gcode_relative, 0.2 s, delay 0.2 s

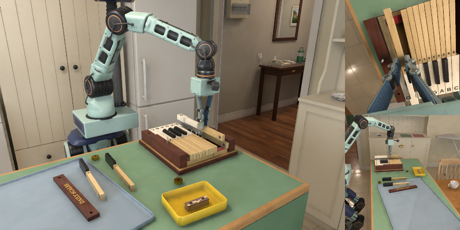R 513 246 107, -1 0 -100, 0 -100 0, 12. Base. Camera 1254 -379 472, -79 52 -32, 55 84 0

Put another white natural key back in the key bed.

G91 G1 X0.3 Y-1.0 Z-2.7 A0.0 B0.0 C0.0 S0.0
